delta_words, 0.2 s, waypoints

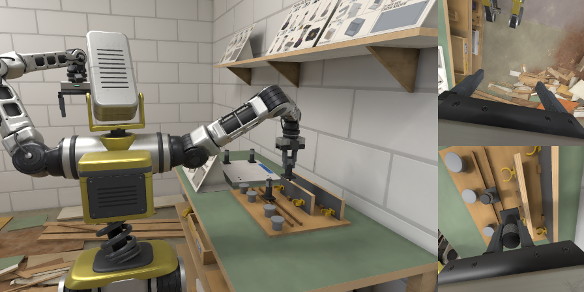R 297 341 1146, 0 100 0, 97 0 26, 27. L -533 125 1098, 0 100 0, -96 0 -27, 110. Base. Camera 1371, 0 22 98, 100 -1 0

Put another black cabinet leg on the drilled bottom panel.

R right 31 down 3 away 39 cw 1 tipright 1 close 10 L right 0
